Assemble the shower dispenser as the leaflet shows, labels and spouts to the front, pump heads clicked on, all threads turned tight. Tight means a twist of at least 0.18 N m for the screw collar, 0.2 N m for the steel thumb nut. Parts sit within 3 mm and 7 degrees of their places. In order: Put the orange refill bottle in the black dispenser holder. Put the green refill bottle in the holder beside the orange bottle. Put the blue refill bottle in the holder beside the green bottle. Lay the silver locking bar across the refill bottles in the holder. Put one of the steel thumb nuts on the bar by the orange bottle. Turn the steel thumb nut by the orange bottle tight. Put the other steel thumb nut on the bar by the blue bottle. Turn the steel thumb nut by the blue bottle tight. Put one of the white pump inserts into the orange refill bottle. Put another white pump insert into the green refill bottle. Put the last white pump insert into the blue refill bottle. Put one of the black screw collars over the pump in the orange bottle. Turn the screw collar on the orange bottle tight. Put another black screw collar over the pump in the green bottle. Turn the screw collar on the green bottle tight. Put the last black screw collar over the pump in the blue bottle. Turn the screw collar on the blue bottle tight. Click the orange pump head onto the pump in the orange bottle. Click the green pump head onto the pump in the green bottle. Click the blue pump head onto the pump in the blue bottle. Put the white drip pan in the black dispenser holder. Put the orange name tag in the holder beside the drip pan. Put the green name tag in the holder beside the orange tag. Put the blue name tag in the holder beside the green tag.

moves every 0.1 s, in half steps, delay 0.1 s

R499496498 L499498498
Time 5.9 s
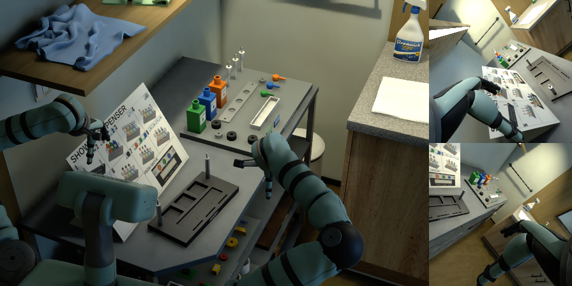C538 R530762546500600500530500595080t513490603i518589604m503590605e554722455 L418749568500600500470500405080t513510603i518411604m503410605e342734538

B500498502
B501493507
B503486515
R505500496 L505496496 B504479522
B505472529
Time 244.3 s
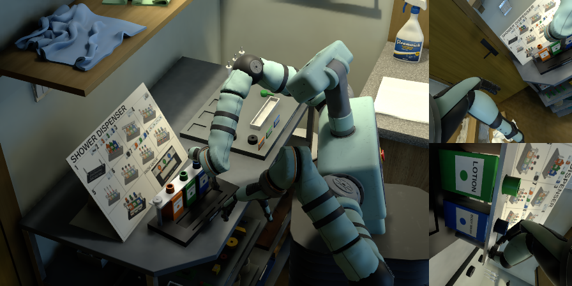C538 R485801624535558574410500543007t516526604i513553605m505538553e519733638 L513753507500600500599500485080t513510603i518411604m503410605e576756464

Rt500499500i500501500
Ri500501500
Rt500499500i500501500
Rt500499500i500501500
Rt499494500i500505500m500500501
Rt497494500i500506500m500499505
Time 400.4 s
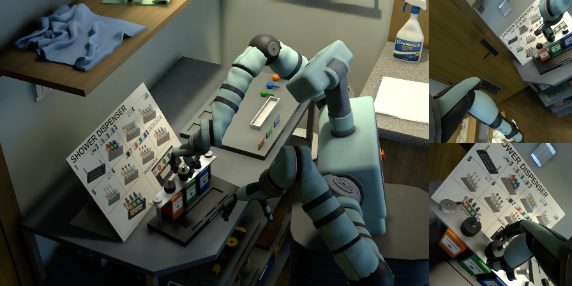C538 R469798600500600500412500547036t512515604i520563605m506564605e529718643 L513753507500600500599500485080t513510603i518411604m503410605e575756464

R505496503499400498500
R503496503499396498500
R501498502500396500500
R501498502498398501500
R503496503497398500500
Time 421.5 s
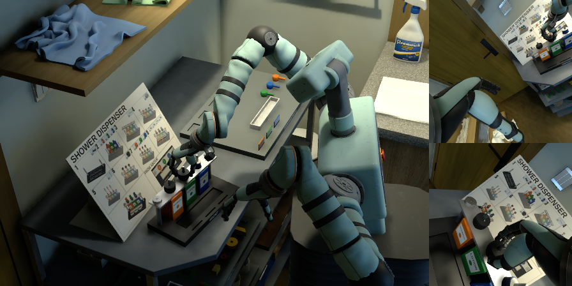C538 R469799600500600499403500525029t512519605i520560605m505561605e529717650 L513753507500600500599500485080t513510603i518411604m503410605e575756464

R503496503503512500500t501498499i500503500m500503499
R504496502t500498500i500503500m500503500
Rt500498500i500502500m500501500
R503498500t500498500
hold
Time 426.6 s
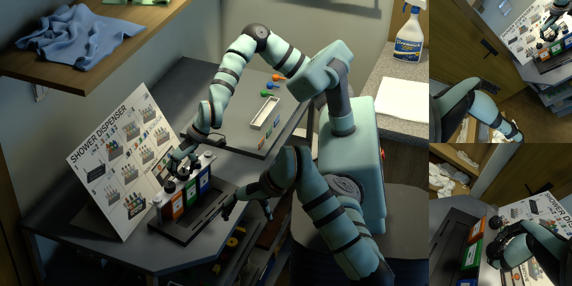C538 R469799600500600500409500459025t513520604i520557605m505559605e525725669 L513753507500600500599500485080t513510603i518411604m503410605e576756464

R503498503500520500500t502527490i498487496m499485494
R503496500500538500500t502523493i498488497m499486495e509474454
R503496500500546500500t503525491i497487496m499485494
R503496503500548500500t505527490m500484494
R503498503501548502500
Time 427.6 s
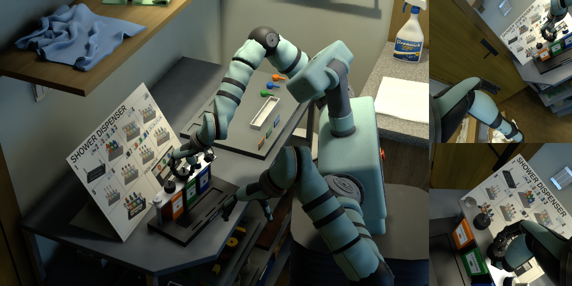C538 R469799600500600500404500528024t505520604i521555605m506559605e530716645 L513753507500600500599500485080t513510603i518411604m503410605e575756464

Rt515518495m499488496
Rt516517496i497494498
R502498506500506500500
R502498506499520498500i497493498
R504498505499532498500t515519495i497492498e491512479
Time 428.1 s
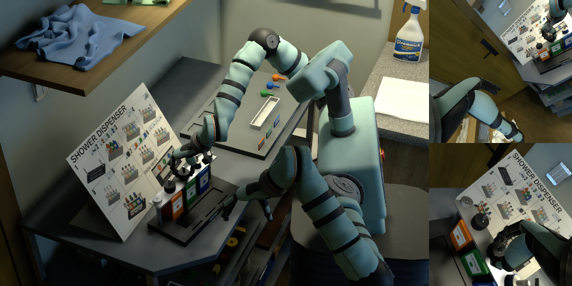C538 R469799600500600500405500532025t507520604i521556605m506559606e530717645 L513753507500600500599500485080t513510603i518411604m503410605e575756464

R504496502500524500500t515521494i498490497
Rt514523493i498488497m499489496
Rt515523493
Ri497487496
R502498499500506500500t514521493
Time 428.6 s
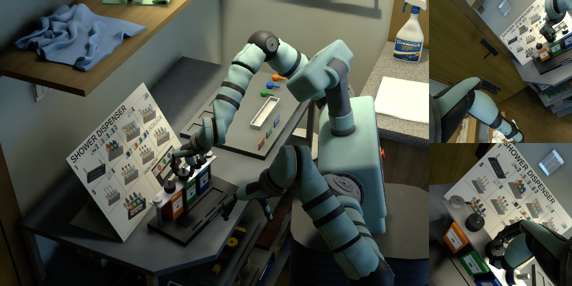C538 R469799601500600500410500544025t509520604i521558606m505557605e529718643 L513753507500600500599500485080t513510603i518411604m503410605e576756464

R502498499500520500500
R502498499500532500500
R502498499500524500500
hold
hold
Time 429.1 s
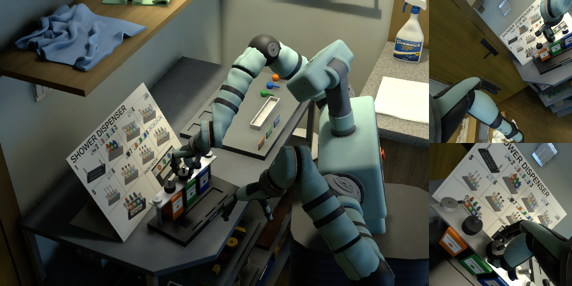C538 R469799600500600500418500557025t513520604i521557605m505558605e530718638 L513753507500600500599500485080t513510603i518411604m503410605e576756464

Rt508517495i497491497m500491497
Rt503506499i499497499m500497499
Rt500499500i500501500m500501500
Ri500501500m500501500
Rt501498500i500502500m500501500
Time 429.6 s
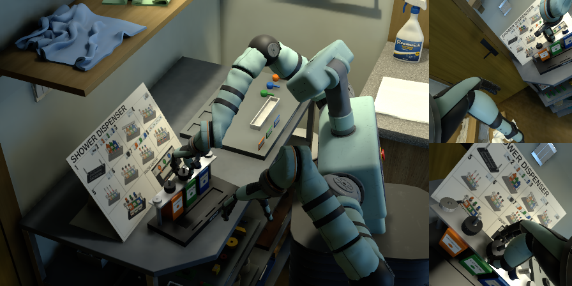C538 R469799600500600500418500558027t512518604i521558605m505559605e530718638 L513753507500600500599500485080t513510603i518411604m503410605e576756464

R503496503500502500500t501498500i500502500m500502500
Rt501495500i500506500m500505500
R504498502i499506500m500506500
Rt500497500i499504500m500503500
Rt500499500
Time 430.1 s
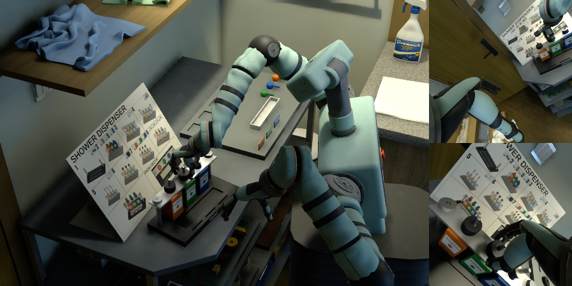C538 R469799600500600500419500558039t513513604i521565605m505565605e530718638 L513753507500600500599500485080t513510603i518411604m503410605e576756464

hold
hold
R501478502t500501500
R503458503t500498500i500502500m500502500e503494516
R506448511500498500500e506490529
R508448522500494500500
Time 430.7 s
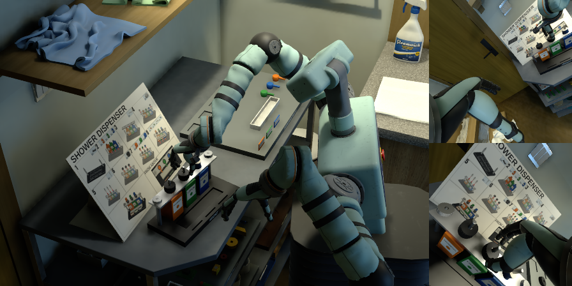C538 R470793600500600500419500558041t513512604i520566605m505566605e530717640 L513753507500600500599500485080t513510603i518411604m503410605e576756464

R511462545500486500500
R518480568500480500500
R525494591500474500500
R528502604500468500500
R530514605500466500500
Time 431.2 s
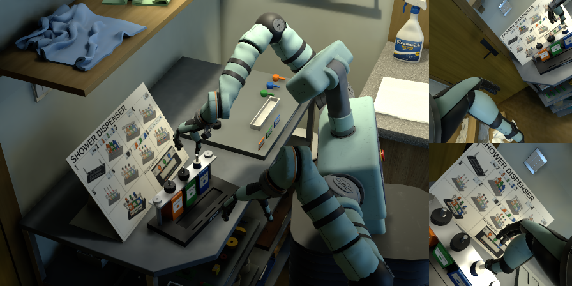C538 R474788621499600500408499539043t513511604i520567605m505567605e537712667 L513753507500600500599500485080t513510603i518411604m503410605e575756464

R530524602499468498500
R529530601500468497500
R529532601502468499500
R529534601500470500500
R529534601500470500500e566558599
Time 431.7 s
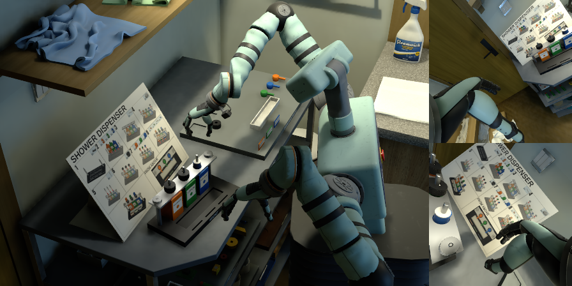C538 R481796649500600500400500509043t513511604i520567605m505567605e549724701 L513753507500600500599500485080t513510603i518411604m503410605e575756464

R528532604500468500500e576558585
R529532601500468500500e579568577
R529532601502468499500e579572564
R527532602502468499500
R526532601500470500500
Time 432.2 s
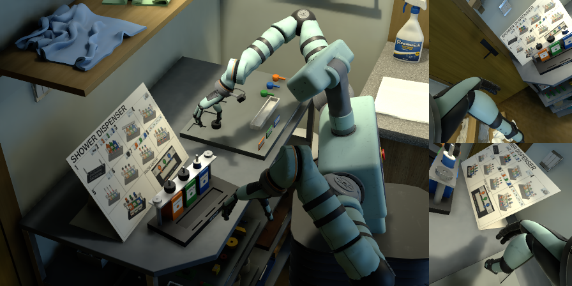C538 R489806677500600499402500478043t513511604i520567605m505567605e571742721 L513752508500600500599500485080t513510603i518411604m503410605e576756464

R525530593500476500500
R522526577502484499500
R517520556
R510522531
R503526510
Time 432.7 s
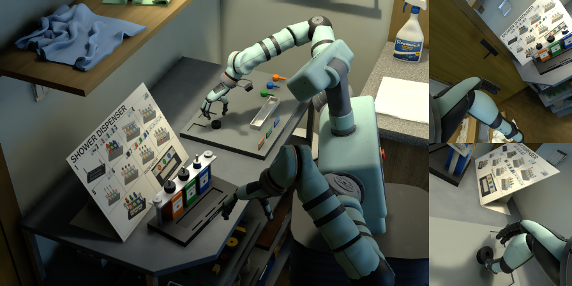C538 R493813695500600499406500466043t513511604i520567605m505567605e581748725 L513752508500600500599500485080t513510603i518411604m503410605e576756464

R501516502
hold
hold
hold
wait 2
R500498497
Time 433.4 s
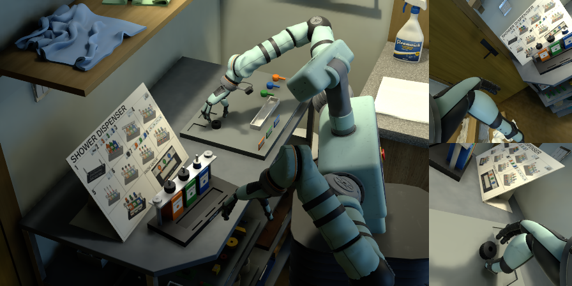C538 R493816695500600499406500466043t513511604i520567605m505567605e581748725 L513752508500600500599500485080t513510603i518411604m503410605e576756464

hold
R500496497
R502496499
hold
R502500499
R502508496501498502500
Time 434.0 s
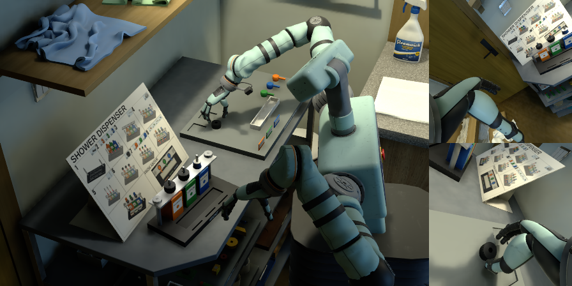C538 R493817695500600499406500466043t513511604i520567605m505567605e580748725 L513752508500600500599500485080t513510603i518411604m503410605e576756464

R502518493t500503500i500497500m500497500
R502524496t500506500i500495500m500495500
R502522499m500495500
R502512499t500505500i500495500m501495500
Rt500504500i500495500m501495500
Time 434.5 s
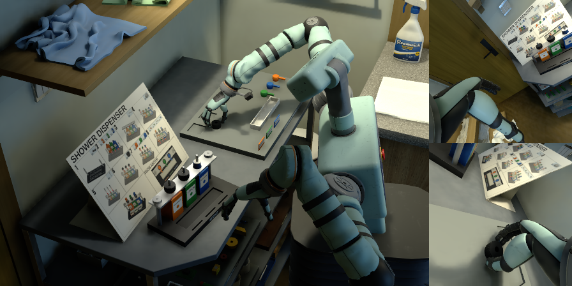C538 R493822694500600500406500465034t513516604i520562605m505562605e578749725 L513752508500600500599500485080t513510603i518411604m503410605e576756464

Rt500504500m500496500
Rt500504499i499498500m500497499
R502494499t501515496i499494498m499493497
R502480496500498500500t502524492i498489497m499488495
R500466487t501521494i499490497m500490496
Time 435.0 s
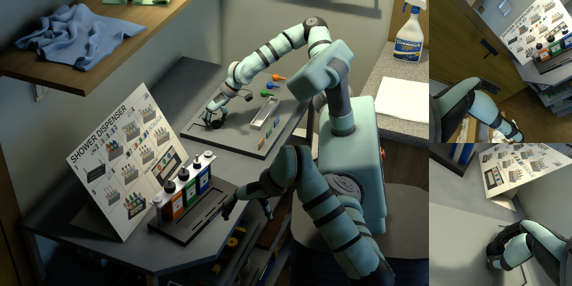C538 R493822694500600500406500465026t513519604i520558605m505559605e578749725 L513752508500600500599500485080t513510603i518411604m503410605e576756464

R496460467500494500500m500489496
R492460447500488500500t501518495m500489497
R487458425500484500500t501517495i499492498m500490497
R485456406500482500500t501516496m500491497
R484454399500480500500t501514497i499494499m500492498
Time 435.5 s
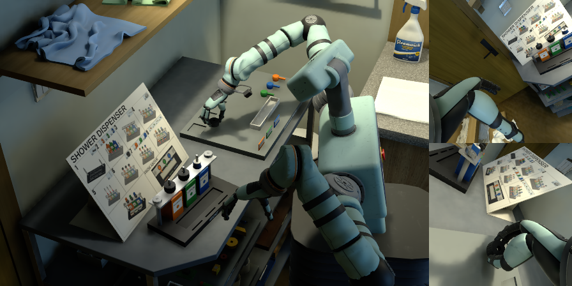C538 R491812683500600500409500458026t513520604i521558605m505559605e575746723 L513752508500600500599500485080t513510603i518411604m503410605e576756464

R484454399498480501500t501513497m500493498e439468473
R484452399498480501500t501512497i499495499e439462467
R484452402498480501500t501511498m500494498e437464461
R484454402497480500500t501510498
R484454402499478498500i499496499
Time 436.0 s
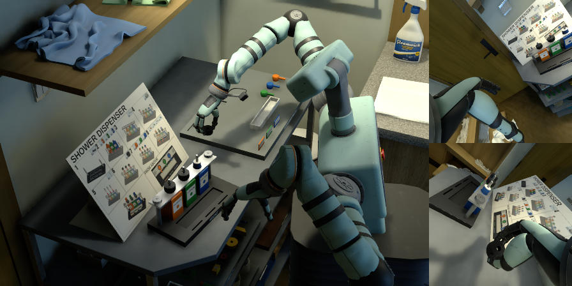C538 R486799652500600500420500440027t513519604i521558605m505559605e555735713 L513752507500600500599500485080t513510603i518411604m503410605e576756464

R484454402500478500500
R484454402498480501500
R485458403498482501500e446476441
R486464408498484501500e449478438
R489474426498490501500
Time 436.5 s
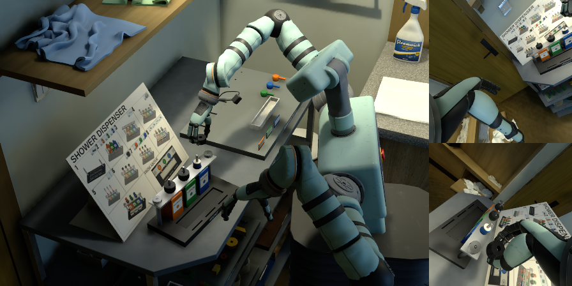C538 R481788624501600500433501426027t513519604i520558605m505559605e539728697 L513753507500600500599500485080t513510603i518411604m503410605e576756464

R494486448
R498506473
R499518493
R501514502
R503504503498498501500
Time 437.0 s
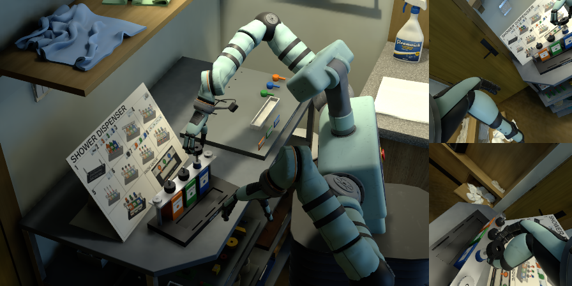C538 R479788614500600500435500424027t513519604i520558605m505559605e535728691 L513753507500600500599500485080t513510603i518411604m503410605e576756464

hold
hold
hold
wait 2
R504498505
hold
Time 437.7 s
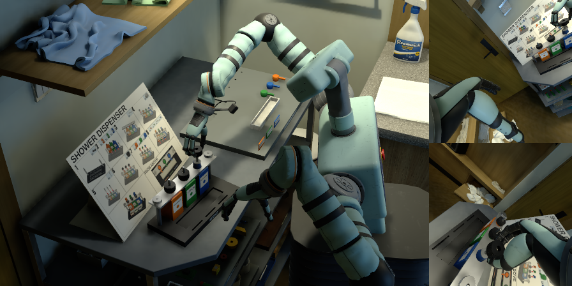C538 R479789614500600499436500423027t513519604i520558605m505559605e535728692 L513753507500600500599500485080t513510603i518411604m503410605e576756464

hold
hold
R503504497502502499500
R502512496
R502518499
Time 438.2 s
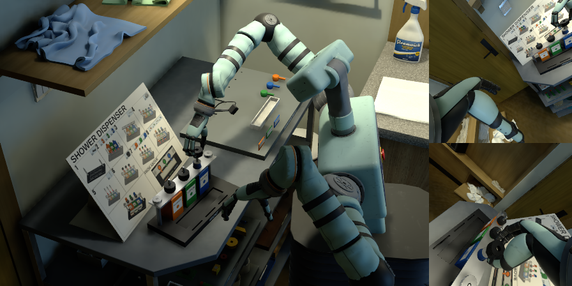C538 R479790614501600500435500424027t513519604i520558605m505559605e534728691 L513753507500600500599500485080t513510603i518411604m503410605e576756464

R501520502
R501520502
R501516502
R504514502
R504512502e495502494
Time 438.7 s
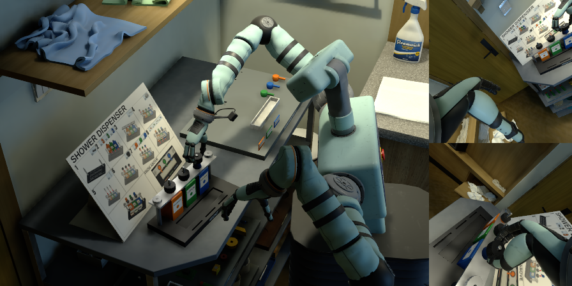C538 R479796614501600500435501424027t513519604i520558605m505559605e532730691 L513753507500600500599500485080t513510603i518411604m503410605e576756464

R501506502t500511498i499495499
R501504502
Rt500513497
hold
hold
R504500505
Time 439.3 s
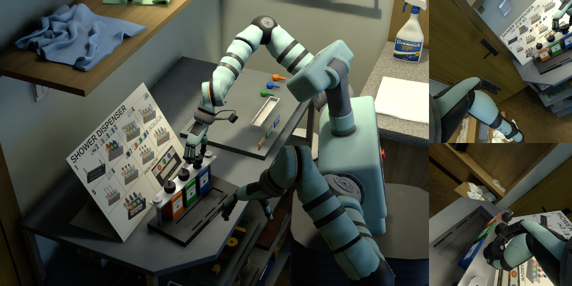C538 R479796614500600500435500424026t513519604i520557605m505558605e532730690 L513753507500600500599500485080t513510603i518411604m503410605e576756464

R504498507
R499498506
R498500504
R498500501
R499500498
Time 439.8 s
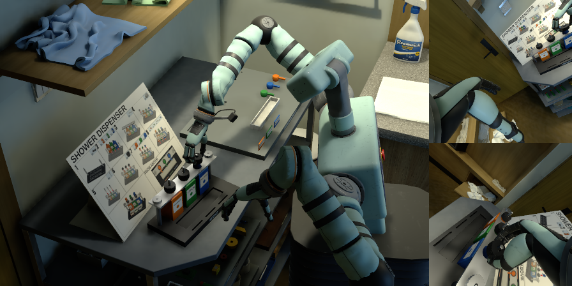C538 R479796614500600500436500424026t513519604i520558605m505559605e533730690 L513753507500600500599500485080t513510603i518411604m503410605e576756464

R500500497
R505500496
R509498498
R508496501
R508496504
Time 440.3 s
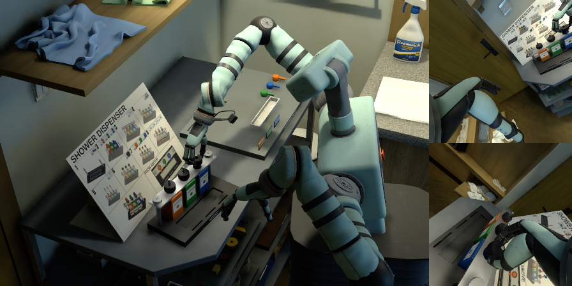C538 R479797613501600500435501424027t512519604i520558605m505559605e532729690 L513753507500600500599500485080t513510603i518411604m503410605e576756464

R506498508
R504498507t502511498m500493498
R501498507
R501498504
R500500500
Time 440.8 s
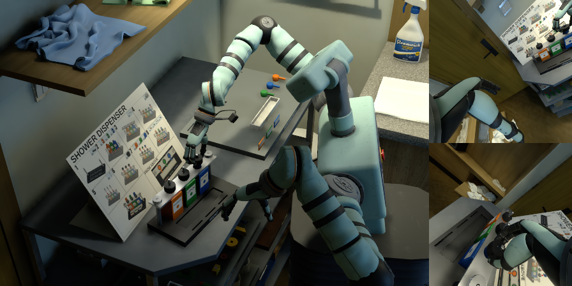C538 R479797614501600500435500424026t513520604i520559605m505560605e533730691 L513753507500600500599500485080t513510603i518411604m503410605e576756464

Rt501509498
R503500500
hold
Rm500494498
hold
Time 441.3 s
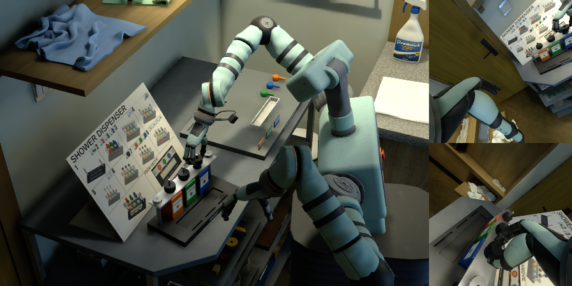C538 R479797614501600500435500424027t513519604i520558605m505559605e532730690 L513753507500600500599500485080t513510603i518411604m503410605e576756464

hold
R501498502501542502500
R503498503501586502500t500511498
R504496502500602500500e516424409
R503496500500606500500t501509498i499495499e498458416
R503498503501608502500t501503500i500498500m500497500e487480418
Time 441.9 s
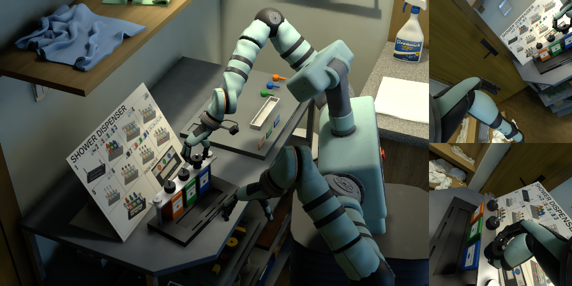C538 R479797614501600500403501474027t511520604i520558605m505560605e536717677 L513753507500600500599500485080t513510603i518411604m503410605e576756464

R501498504503604503500t501499500i500501500m500499500e486486411
R503496503503574503500t501499500i500501500m500501500e488494432
R504496502501532502500t500499500i500502500m500502500
R504496502500474500500t501498500i500502500m500503500
R503496503500422500500t501497500i500503500m500503500
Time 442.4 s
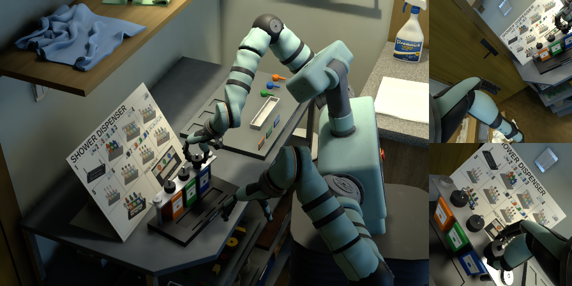C538 R479797614501600500404500528031t512517605i521561605m505561605e533714664 L513753507500600500599500485080t513510603i518411604m503410605e575756464

R503498503500400500500
R503498503500394500500t500503500i499497500m500497500
R501498502499392498500t500507499m500497499
R501496502497396500500t501516497i499492499m500493498
R501496502497426503500t502523493i499488497m500489496
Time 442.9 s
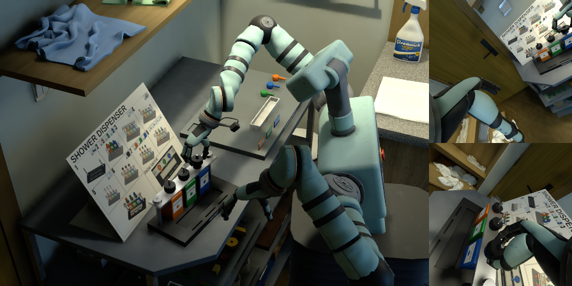C538 R479797614501600502423502436028t513520604i520561606m505561605e531731690 L513753507500600500599500485080t513510603i518411604m503410605e576756464

R501496502497468503500t501516496i499491498m500492498
R503496500497526500500t500508498i499495499m500497499
R503496500499576498500t499504499i499497499m500499500
R504496499500600500500t500505499
R502496499501606502500t501504499
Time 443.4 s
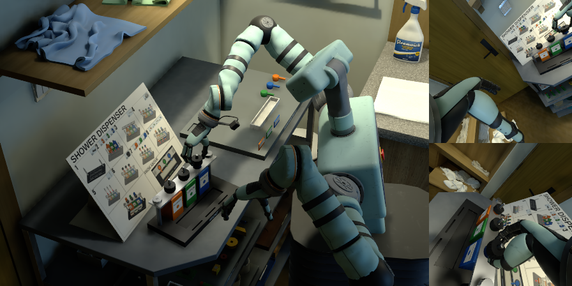C538 R479797614501600500406501465028t512520604i520560605m505561605e532725684 L513752507500600500599500485080t513510603i518411604m503410605e576756464

R500496500501608502500t501502500i500499500m500499500e501434382
R500496503501604502500t501500500i500501500m500500499
R503496503503574503500t501499500m500501500
R503496503503534503500t501499500i500502500m500502500
R503496503501476502500t501498500i500503500m500502500
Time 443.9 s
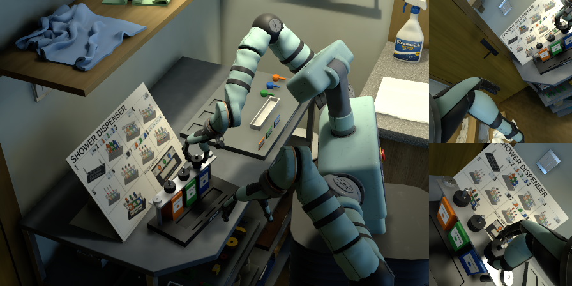C538 R479797614500600500407500537031t512518604i520562605m506562605e534713661 L513753507500600500599500485080t513510603i518411604m503410605e575756464

R503498503500422500500m500502500
R502498506500398500500t500498500m500501500
R502498506500394500500t500502500i500498500m500498500
R501498502499394498500t500503500i500499500m500499500
R502496499497396500500t501514497i499494499m500494498
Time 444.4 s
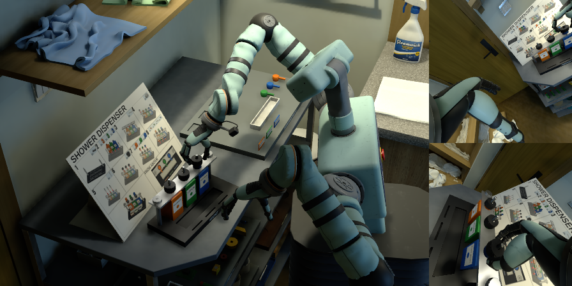C538 R479797614501600501412502452032t513518604i520563605m506562605e532727687 L513752508500600500599500485080t513510603i518411604m503410605e576756464

R500496500497426503500t500502500i500496500m500497500
R500496503497466503500t500507499i500496500m500496500
R503496503499526498500t501516496i499492499m500492498
R504498499500578500500t501521494i499491498m500491497e511432447
R504498499501600502500t501517495i499492498m499492497
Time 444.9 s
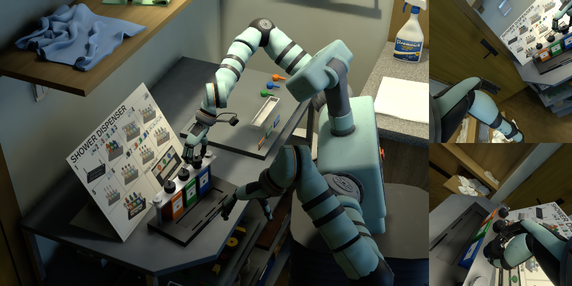C538 R479797614501600501415501447026t512522604i520561605m506560605e532727688 L513752508500600500599500485080t513510603i518411604m503410605e576756464

R503496500501606502500t501513497i499493499m500493498
R500496500500608503500t501505499i500497499m500497499
R500496503500604503500t501499500i500501500m501500500e505448377
R501496504501574502500t501499500i500502500m500501500
R503496500501532502500t501499500i499503500m500502500e494498464
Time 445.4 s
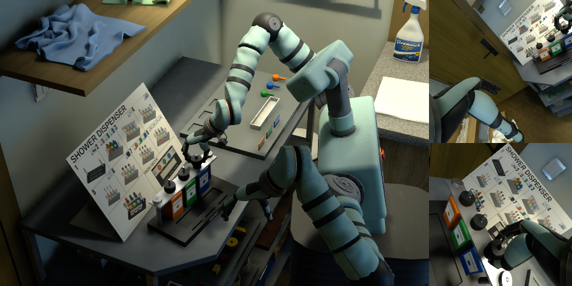C538 R479797614501600500406501534030t512519604i520562605m506561605e534713661 L513753507500600500599500485080t513510603i518411604m503410605e576756464

R503496500501474502500t501498500i500503500m500503500e484526544
R501498504500424500500i500502500
R502498506500400500500
R504498505500394500500t500502500i500498500m500498500
R501498502500392500500t500502500i500495500m500495500
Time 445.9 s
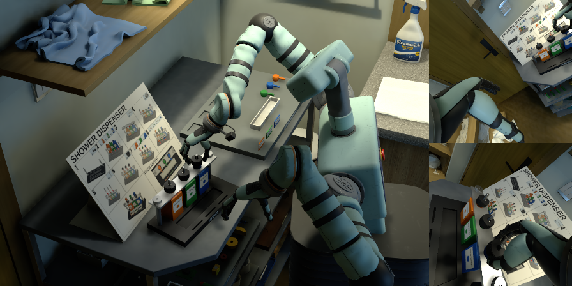C538 R479797614501600501404501471033t513518604i520564605m506564605e531725683 L513752508500600500599500485080t513510603i518411604m503410605e576756464

R500496500498396501500
R501496502496426501500t500506499m500498499
R501496502496466501500t501516496i499495499m499496498
R501498502500526500500t502521494i499492498m499493498
R504498499502578499500t501517495m500494498
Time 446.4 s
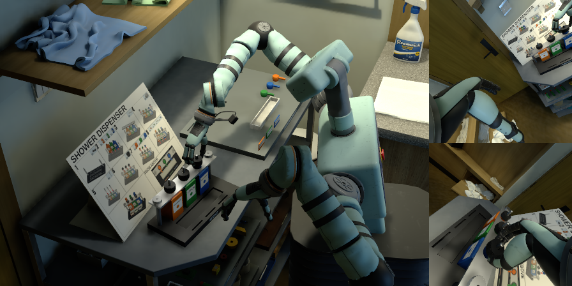C538 R479797614500600501426501433026t512522604i520561605m505560604e531733692 L513752508500600500599500485080t513510603i518411604m503410605e576756464

R504496499500600500500t502515496i499491498m500493498
R502496499500606503500t501511498i499493499m500495499e501430406
R500496500500608503500t501504499i500497499m500498499
R501496502501604502500t501500500i500501500m500501500
R501496502501574502500t501499500i500502500
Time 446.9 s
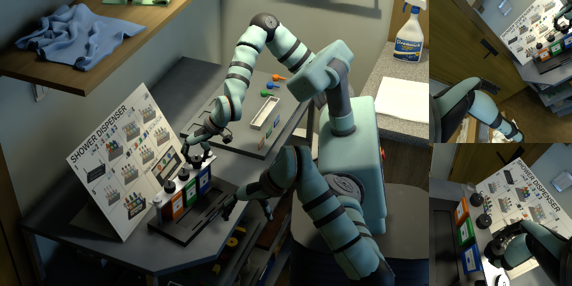C538 R479797614501600499403501523028t511520604i521561605m505561605e532716667 L513753507500600500599500485080t513510603i518411604m503410605e576756464

R503496503503538503500t501499500i500503500m500502500
R501496504501516502500t501499500i500503500m500502500
Ri500501500
hold
Rt501500499
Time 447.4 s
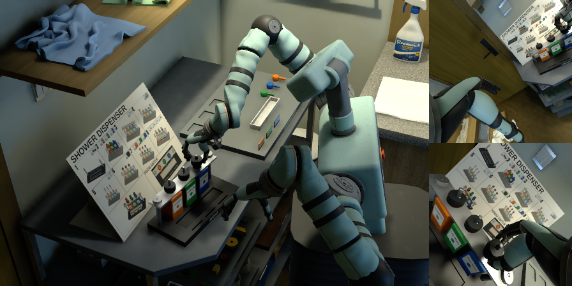C538 R479797614500600500408500540033t512518604i521564605m505563605e533714661 L513753507500600500599500485080t513510603i518411604m503410605e576756464

Rt501501499
hold
R504498502500496500500t501501500
R503498500500460500500
R502498499500418500500t501501500
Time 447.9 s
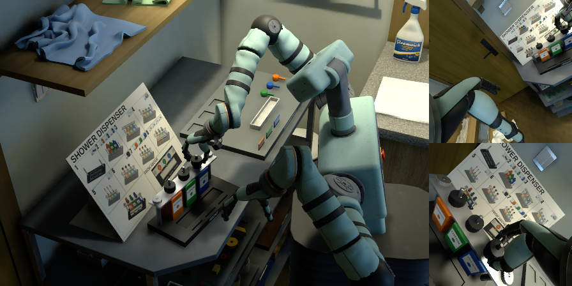C538 R479797614500600501404500528033t512518604i521564605m505563605e532715665 L513753507500600500599500485080t513510603i518411604m503410605e576756464

R501498502499398498500e495554613
R501498504499394498500t500500501i499498500m500499501
R501498504497394500500i499499500
R501496502497398500500t501511498i499494499m500495499
R501496502497426503500t502524493i499488498m500488496
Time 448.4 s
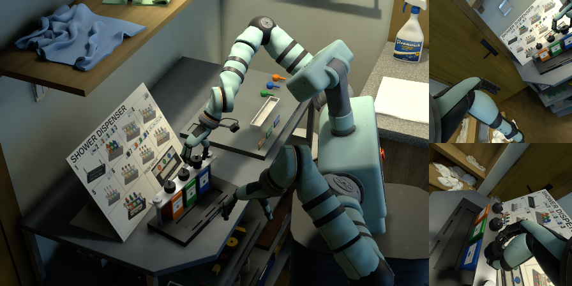C538 R479797614501600501423502436030t513519604i520562605m505562605e531732690 L513752507500600500599500485080t513510603i518411604m503410605e576756464

R500496503497466503500t502527490i499486497m499487495
R500496503500522500500t500519494i499492498m499492497
R500498500499570498500t499516496i499494499m500493498
R502498499500590500500t499513497i499495499m500494499e507430432
R500496500500596500500t499511497i500497499m500496499
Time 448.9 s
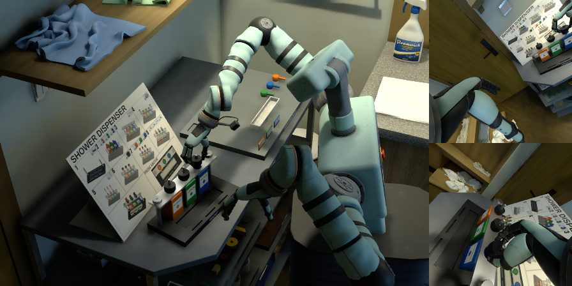C538 R479797614501600500412501452026t514521604i520559605m505560605e531730689 L513752507500600500599500485080t513510603i518411604m503410605e576756464

R501496502501596502500t500507498i500498500m500497499
R501498502501596502500t500505499i500499500m500498499
R501498502501598502500t500502500i500499500m500499500
R503496503501594502500t501500500i499500500m499500500
R503496503501566502500t500499500i500501500m500501500
